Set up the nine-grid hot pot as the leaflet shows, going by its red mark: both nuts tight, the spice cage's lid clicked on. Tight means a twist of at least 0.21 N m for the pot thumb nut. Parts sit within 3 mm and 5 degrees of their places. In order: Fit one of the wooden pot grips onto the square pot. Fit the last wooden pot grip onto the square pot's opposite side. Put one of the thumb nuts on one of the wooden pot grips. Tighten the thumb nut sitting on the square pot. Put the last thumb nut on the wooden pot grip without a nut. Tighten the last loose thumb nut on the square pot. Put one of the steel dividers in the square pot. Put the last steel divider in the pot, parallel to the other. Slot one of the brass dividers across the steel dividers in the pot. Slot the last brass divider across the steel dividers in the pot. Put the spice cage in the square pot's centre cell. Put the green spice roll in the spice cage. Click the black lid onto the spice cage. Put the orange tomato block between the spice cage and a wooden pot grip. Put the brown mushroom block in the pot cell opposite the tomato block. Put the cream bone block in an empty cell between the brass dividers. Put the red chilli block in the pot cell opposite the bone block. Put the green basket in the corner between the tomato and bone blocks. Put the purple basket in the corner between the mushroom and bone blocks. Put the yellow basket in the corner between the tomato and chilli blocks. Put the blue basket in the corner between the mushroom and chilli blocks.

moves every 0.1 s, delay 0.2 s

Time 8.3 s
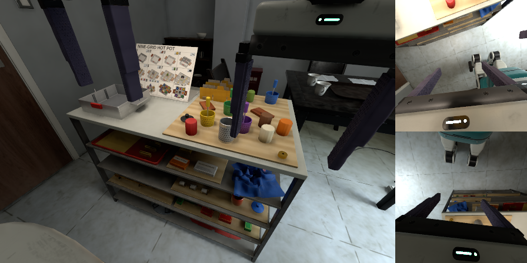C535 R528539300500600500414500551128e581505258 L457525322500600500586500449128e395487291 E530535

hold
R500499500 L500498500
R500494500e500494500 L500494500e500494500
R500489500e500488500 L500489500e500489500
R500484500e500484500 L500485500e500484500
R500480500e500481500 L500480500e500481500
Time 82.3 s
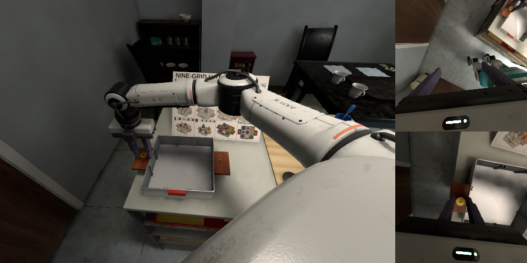C545 R446625346500600501599500517036e519548334 L398521235500600500582500557128e400484166 E466545

R500500500500446499500
R500500500500446499500
R500500500500446500500
R500500500500446500500
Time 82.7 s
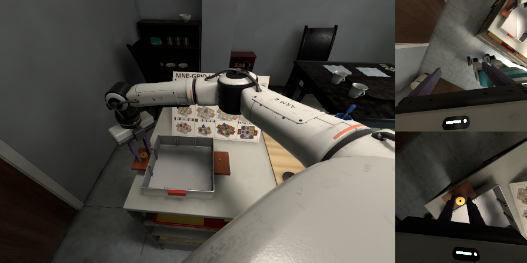C545 R446625346500600501554499584036e519547334 L398521235500600500582500557128e400484166 E466545

R500500500500446500500
R499500500499446500500
R500500500499446499500
R500500500500446499500
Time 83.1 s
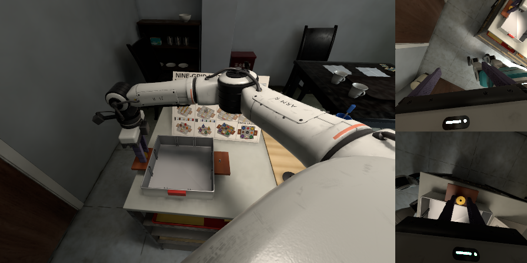C545 R446625346499600500474500597036e519546334 L398521235500600500582500557128e400484166 E466545

R500500500500446500500
R500500500500447500500
R500500500500447500500
R500500499500446500500
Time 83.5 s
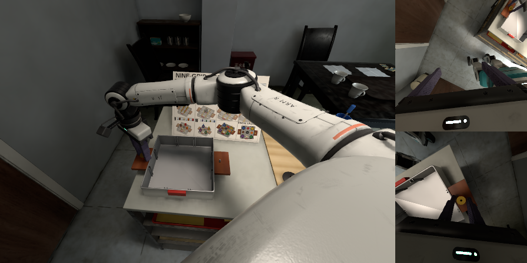C545 R446625346500600500411500546036e519546334 L398521235500600500582500557128e400484166 E466545

R500500499500446499500
R500500500500446499500
R500500500499446499500
R500500500499446500500
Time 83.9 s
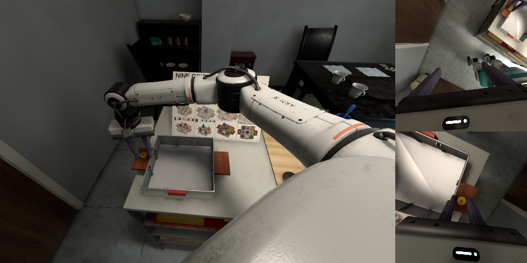C545 R446625346501600500403501475036e519546334 L398521235500600500582500557128e400484166 E466545

R500500500500446500500
R500500501500450500500
R499500500500469500500
R500500500
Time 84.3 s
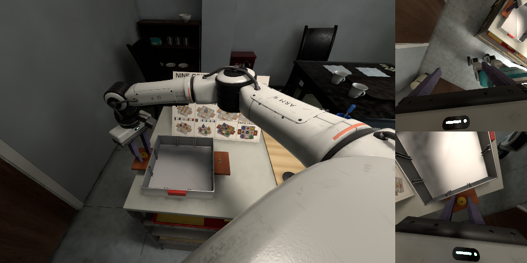C545 R446625346501600500461500408036e518545334 L398521235500600500582500557128e400484166 E466545

hold
R500500500500500500481
R500500500
hold
hold
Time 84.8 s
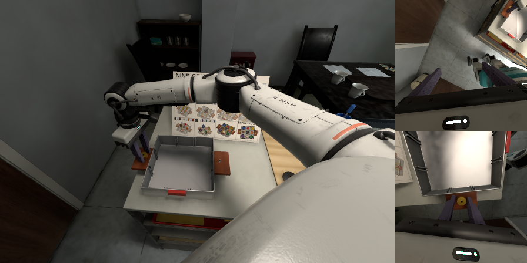C545 R446625346501600500470501405036e518545334 L398521235500600500582500557128e400484166 E466545

hold
hold
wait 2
R500500501501522499500
R500500501501544499500
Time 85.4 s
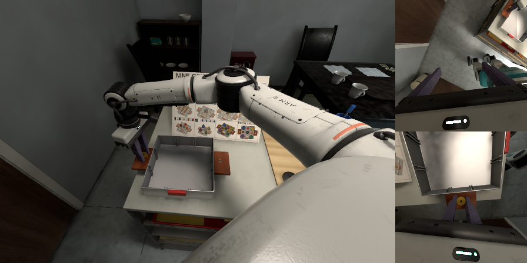C545 R446625346501600500470500405025e518545334 L398521235500600500582500557128e400484166 E466545

R500500500501550500500
R500500500501551499500
R500500500501551499500
R500500500501550499500
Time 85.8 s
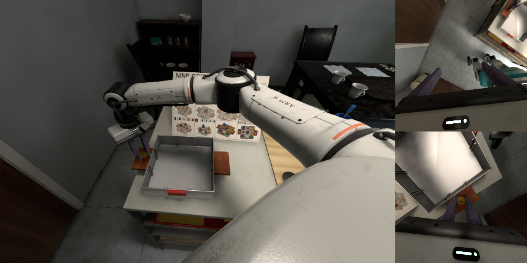C545 R445625346501600499414501448025e518546333 L398521235500600500582500557128e400484166 E466545

R499500500501550499500
R499500500501550499500e497497499
R499500500500550499500
R499500500500551500500
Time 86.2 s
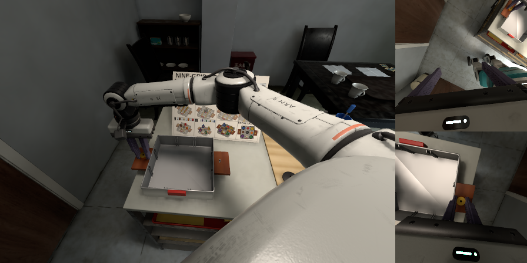C545 R445625346501600500403501523025e518546333 L398521235500600500582500557128e400484166 E466545

R499500500500551500500
R498500501500550500500
R498500501500550500500
R498500501500551500500
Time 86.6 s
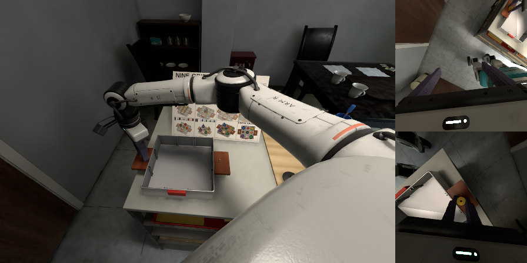C545 R445625346501600499439501580025e518546334 L398521235500600500582500557128e400484166 E466545

R498500501500551500500
R498500501500550500500
R498500502501550500500
R498500502501550500500
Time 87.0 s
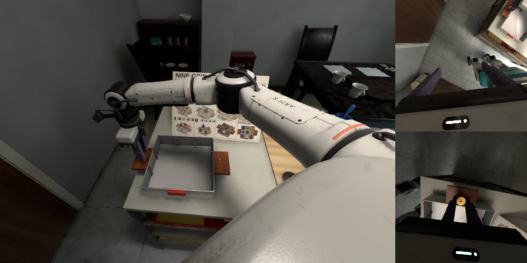C545 R445625346500600499523501597025e518546334 L398521235500600500582500557128e400484166 E466545

R499500502501551500500
R499500502501551500500
R499500502501550500500
R499500502501550499500
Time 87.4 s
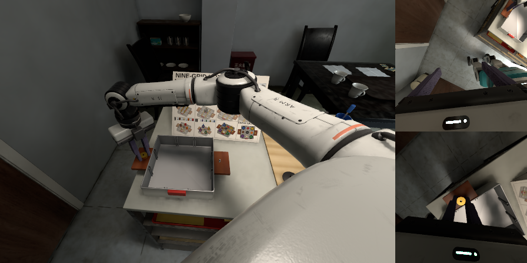C545 R445625346500600499585501553025e519547334 L398521235500600500582500557128e400484166 E466545

R499500502501550499500
R500500502501551499500
R500500502501551500500
R500500502501550500500
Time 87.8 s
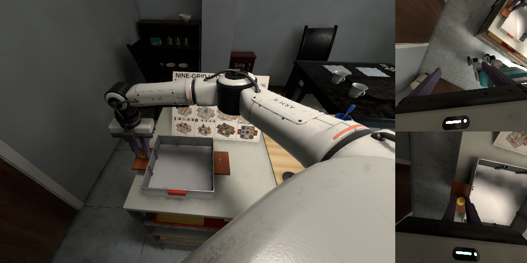C545 R445625346500600500598500478025e519547334 L398521235500600500582500557128e400484166 E466545

R500500502501550499500
R500500502501551499500
R500500501501551499500
R500500501501547500514e499498500
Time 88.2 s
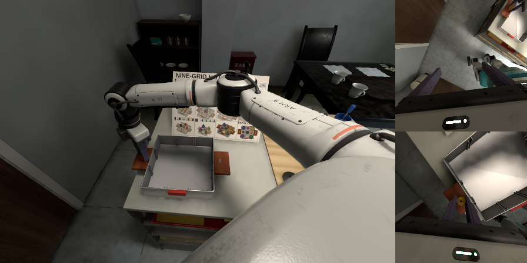C545 R445625346500600500554500416025e519548334 L398521235500600500582500557128e400484166 E466545

R500500501501529500511
hold
R500500500
R500500500500496500500
